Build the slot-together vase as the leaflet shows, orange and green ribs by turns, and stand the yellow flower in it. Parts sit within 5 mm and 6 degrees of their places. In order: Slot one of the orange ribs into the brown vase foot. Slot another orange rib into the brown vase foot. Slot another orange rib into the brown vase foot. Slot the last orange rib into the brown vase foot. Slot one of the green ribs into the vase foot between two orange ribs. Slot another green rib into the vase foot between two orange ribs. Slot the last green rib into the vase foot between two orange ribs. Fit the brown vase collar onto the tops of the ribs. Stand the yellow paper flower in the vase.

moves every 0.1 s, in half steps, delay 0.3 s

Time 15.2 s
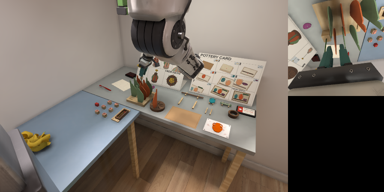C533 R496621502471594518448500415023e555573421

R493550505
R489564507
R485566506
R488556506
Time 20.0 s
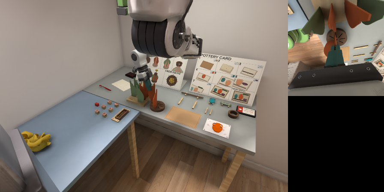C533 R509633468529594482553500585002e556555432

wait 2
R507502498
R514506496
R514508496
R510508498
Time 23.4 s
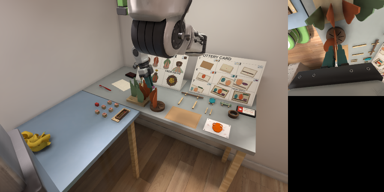C533 R509625470524596485553500585015e560551431

R471498523512498520500
R486498511
R495500503502500504500
hold
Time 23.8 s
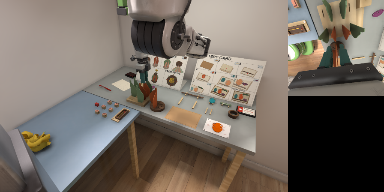C533 R499621478503600498552500585023e562553429

hold
hold
hold
hold
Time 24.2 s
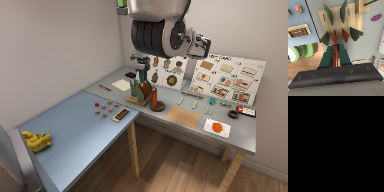C533 R498621479500600500552500585023e563554428

hold
R501500498
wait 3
R498516499
R496534499
R496554499
R500562500
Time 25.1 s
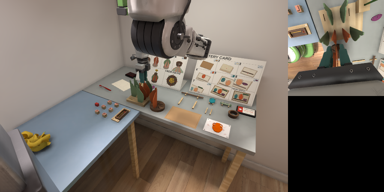C533 R498622479500600500552500585023e563554428

R503552500
R502532501
R500514500
R500504500
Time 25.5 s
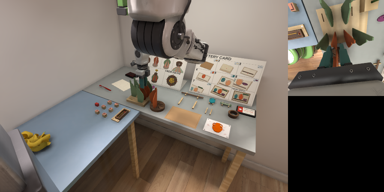C533 R498633478500600500552500585023e561559427

hold
R500500500500500500477
hold
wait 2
R500498500
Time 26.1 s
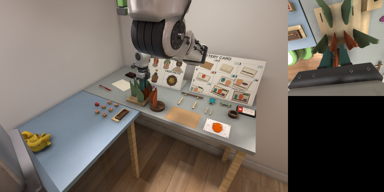C533 R498636479500600500552500585023e560561427

hold
hold
hold
hold
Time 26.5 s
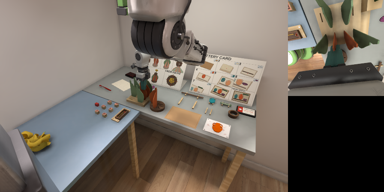C533 R498636479500600500552500585003e560561427

R500484500
R498464499
R501432493
R503410487e523464500
R519412487
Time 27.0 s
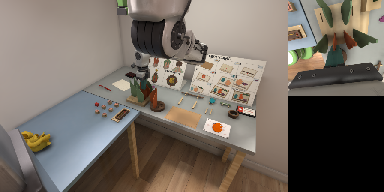C533 R498634479500600500552500585002e560560427

R540432489
R578464496
R608490500
R619510483500502500500
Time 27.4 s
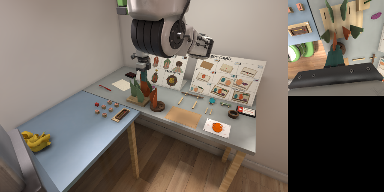C533 R501617477500600500552500585002e565553427

R612520457
R586526423500502500500e567516408
R555530403e556524406
R524544414498502499500
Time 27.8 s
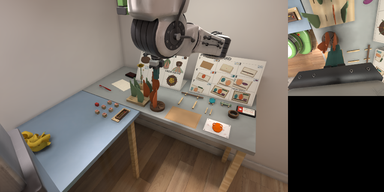C533 R522616474500600500553500585002e578550417

R501554442
R487550474
R487536494
R492518501
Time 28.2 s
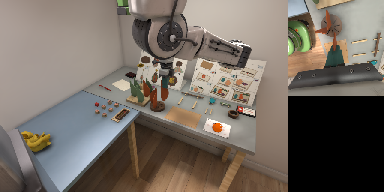C533 R532624457500600500554500584002e589554399

hold
hold
hold
hold
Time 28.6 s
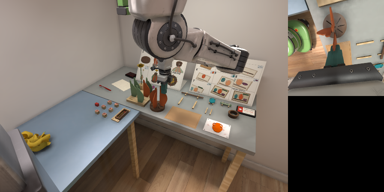C533 R530630455500600500554500584002e588558398

R500498503
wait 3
R495502503
R491506508
R491508508
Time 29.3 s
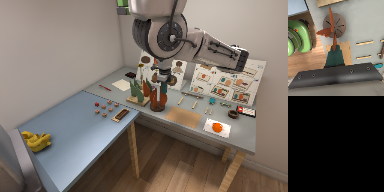C533 R530630455500600500554500584002e588558398

R492506506
R496506505
R499506502
R501506498
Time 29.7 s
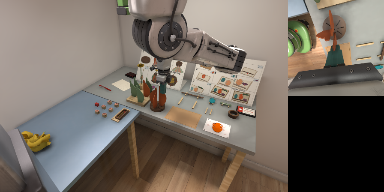C533 R529631457500600500554500584002e586559399

R501506498
R500504500
hold
hold
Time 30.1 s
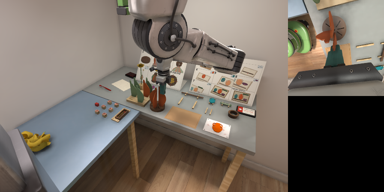C533 R528633457500600500554500584002e586559400

hold
R500508500
R500514500
R498514499
R500508500500500500511
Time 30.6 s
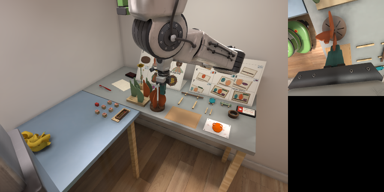C533 R528633457500600500554500584002e586560400

hold
R500500500
hold
hold
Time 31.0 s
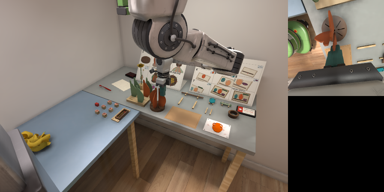C533 R528636457500600500554500584002e585561400

hold
R500496500
R500484500
R500466500
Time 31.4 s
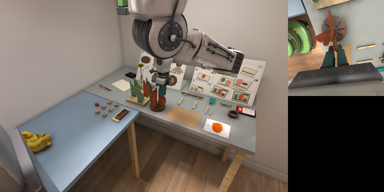C533 R528636457500600500554500584013e585561400

R499440502e510478503
R492422506500500500510
R473432530
R452458556500498500500
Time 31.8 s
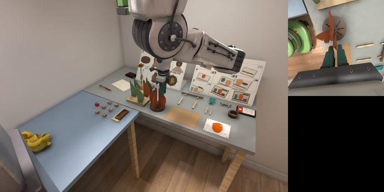C533 R528631457500600500554500584013e586559400

R430486580
R420502592500498500500
R420508592
R428508583502498501500
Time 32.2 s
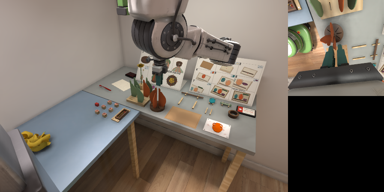C533 R521619465500600500553500585013e584554408

R448508561e438504548
R467506538e459504528
R486502517e480504512
R495500506
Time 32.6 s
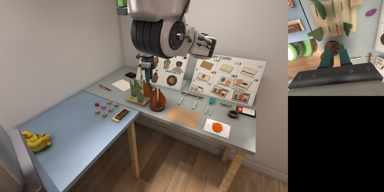C533 R506621483500600499552501585023e567553425

hold
hold
hold
R502514501
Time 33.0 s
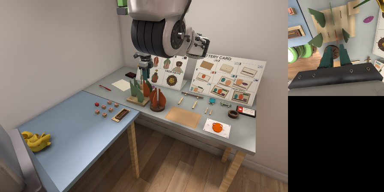C533 R503621487500600500552500585023e562553429

R500534503
R499554502
R500562500
R500552497
R500532497
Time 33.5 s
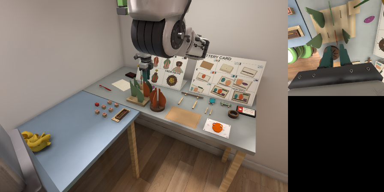C533 R503625487500600500552500585023e561555429

R498514499
hold
hold
R500498500500500500477
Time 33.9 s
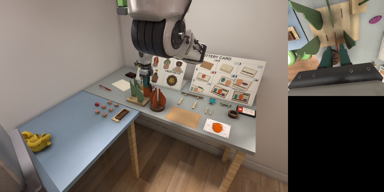C533 R503635487500600500552500585023e559560428

hold
hold
hold
hold
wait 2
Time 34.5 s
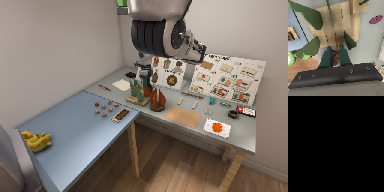C533 R503636487500600500552500585019e559560428

hold
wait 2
R500484500
R501466498500496500500
R511446496500480500500
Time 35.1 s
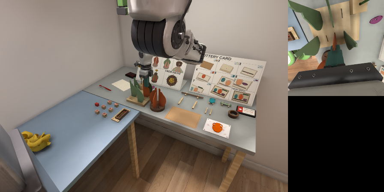C533 R503636487500600500552500585002e559560428

R523438490500460500500
R541446484498434499500
R553464476498410499500e551468475
R560480474500398500500e552478468
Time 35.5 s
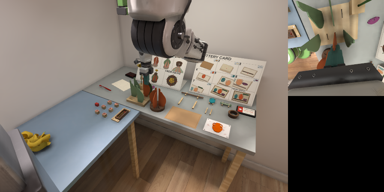C533 R504630487500600500547500588002e561557428

R561490475500396500500
R561500472498396499500
R556508469498398499500
R546524465500410500500
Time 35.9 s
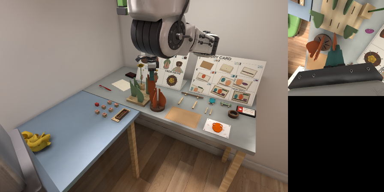C533 R514621482500600500490500600002e571550424

R535538464500428500500
R517540470498456499500
R502532481498482499500
R495518491500496500500
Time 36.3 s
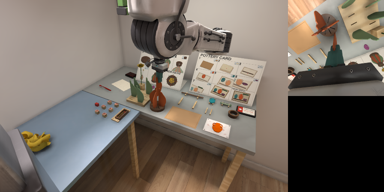C533 R525623476500600501428500569002e580546416

hold
hold
hold
R497502495
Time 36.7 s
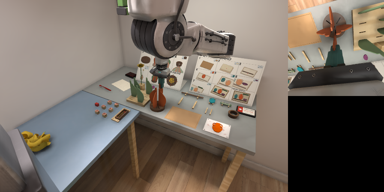C533 R527630472500600500416500554002e581548414

R492506491e498512496
R490508490
R494506492
R498506496
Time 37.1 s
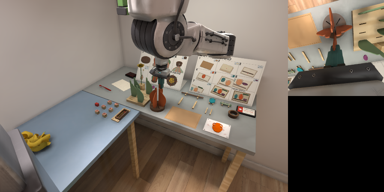C533 R527630471500600500416500554002e581549413

R498506499
R500508500
R500508500
R500504500
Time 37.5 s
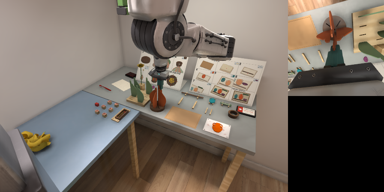C533 R526632470500600500416500554002e581550413

hold
hold
R500506500
R500512500
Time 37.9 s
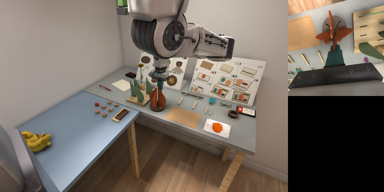C533 R525633470500600500416500554002e581551413

R500514500
R500508500500500500511
R500504500
hold
hold
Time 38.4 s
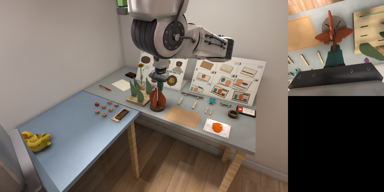C533 R525635470500600500416500554002e580552413

hold
hold
hold
hold
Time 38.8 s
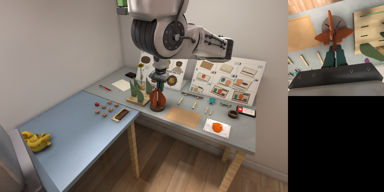C533 R526636470500600500416500554013e580553413

R500486500
R500470500
R500444500
R497428500500504500510
R482430509499520502500
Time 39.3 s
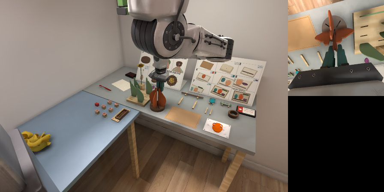C533 R526634470500600500416500554013e580552413

R465448521495540503500
R444474537492564506500
R428492547492584509500e448530542
R420502551494592511500
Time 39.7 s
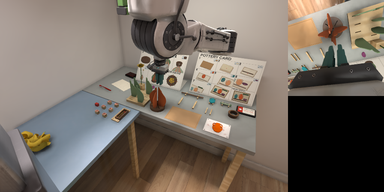C533 R523621471499600500421500562014e582545414

R420506554496594512500
R420508554500596513500
R422508555501594514500
R430506551503586513500
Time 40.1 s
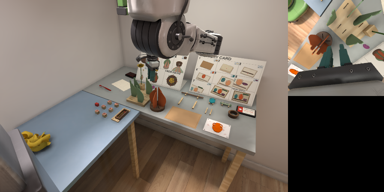C533 R509619481491600497469500595023e572549423

R441504545502574510500
R456502532505554507500
R474502520505534504500
R487500510503516503500
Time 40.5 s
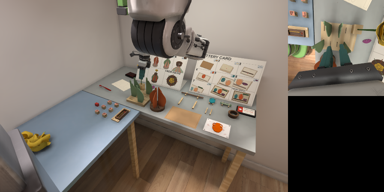C533 R493621492483598505532501595023e561554429

hold
hold
R501500498
hold
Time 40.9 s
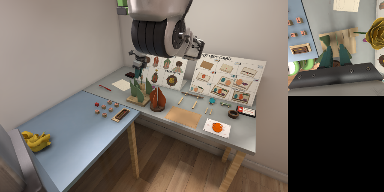C533 R488621496482598511552500585023e557556431

hold
R502510501
R502522501
R499542502e487528494
R493556502
R492558504
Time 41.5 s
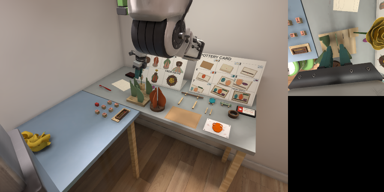C533 R489623496482598511552500586023e557556431

R492548504
R493534502
R496520502500500500500
R497508500
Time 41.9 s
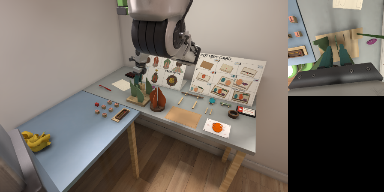C533 R487633497482598511552500586023e553562430

R498502499
hold
R500498500500500500477
R500498500
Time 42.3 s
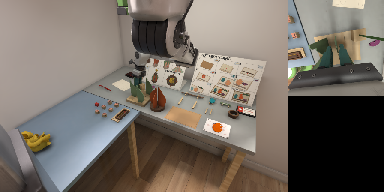C533 R487637497482598511552500586023e551564430

hold
hold
hold
hold
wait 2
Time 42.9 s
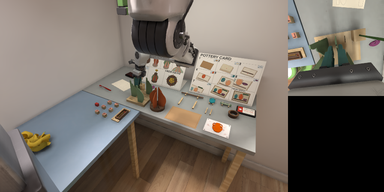C533 R487637497482598511552500586012e551564430

hold
hold
R500484500
R501464498500504500500
R506436489500522500500
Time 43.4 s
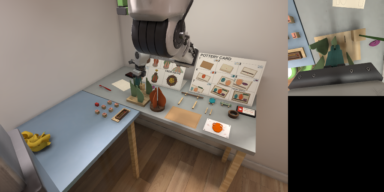C533 R487637497482598511552500586002e551564430

R510420478500544500500e538478492
R517420463500568500500e542490480
R522432451500588500500e537498476
R526442446500600500500e530502478
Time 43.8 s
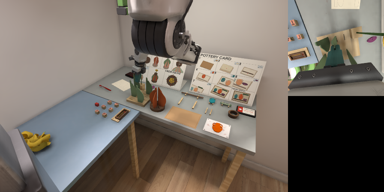C533 R487628495484598513560500580002e554561430

R527450445498606499500e521506484
R528454443497608500500
R528454440497606500500
R526454439498606499500
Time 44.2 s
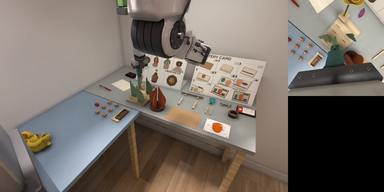C533 R492614485494598521596500529002e562560426

R526456439498606499500
R526464439498606499500e500492503
R526474439498602499500e517458511
R526500446498592499500e525446510
